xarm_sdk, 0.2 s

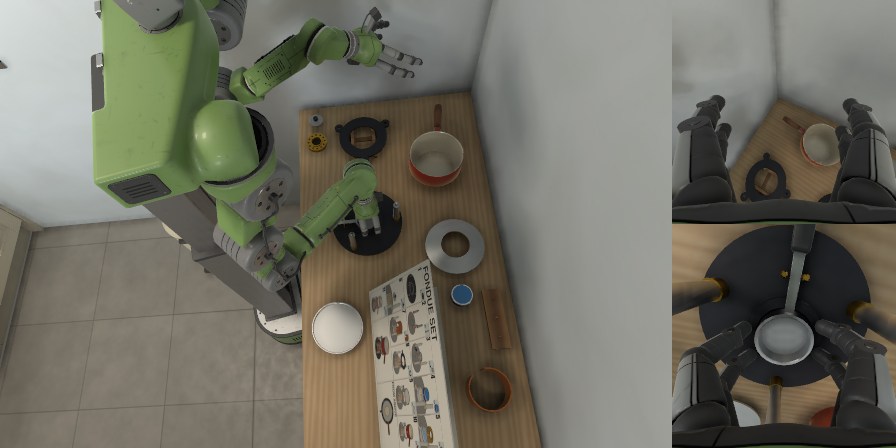R 288 -63 796, 2 -1 -100, 0 100 -1, 70, tips 19 -43 146, 18 43 146, -18 43 146, -18 -43 147. L 457 200 1163, 79 21 -58, 26 -96 0, 126, tips 18 74 147, 18 -74 147, -18 -74 147, -18 74 147. Base. Camera 207 -603 2040, -1 40 -91, 96 -24 -11
right.set_servo_cartesian([288.2, -62.9, 796.0, -179.4, 0.9, 179.8])
right.set_gripper_position(473)
right.move_thumb(18.9, -43.3, 146.3)
right.move_index(18.4, 42.8, 146.5)
right.move_middle(-18.4, 42.7, 146.5)
right.move_ring(-18.4, -43.2, 146.5)
left.set_servo_cartesian([457.2, 199.9, 1162.5, 179.7, -54.9, 15.5])
left.set_gripper_position(850)
left.move_thumb(18.4, 74.0, 146.6)
left.move_index(18.4, -74.0, 146.6)
left.move_middle(-18.4, -74.1, 146.5)
left.move_ring(-18.4, 74.1, 146.5)
base.move(0.0, 0.0, 0.0)

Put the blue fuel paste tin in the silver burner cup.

right.set_servo_cartesian([287.7, -63.2, 801.4, -179.4, 0.7, 180.1])
right.set_gripper_position(474)
right.move_thumb(18.9, -43.1, 146.3)
right.move_index(18.4, 43.4, 146.4)
right.move_middle(-18.4, 43.3, 146.4)
right.move_ring(-18.4, -42.7, 146.9)
left.set_servo_cartesian([457.3, 199.9, 1162.4, 179.7, -54.9, 15.4])
left.move_index(18.4, -74.1, 146.5)
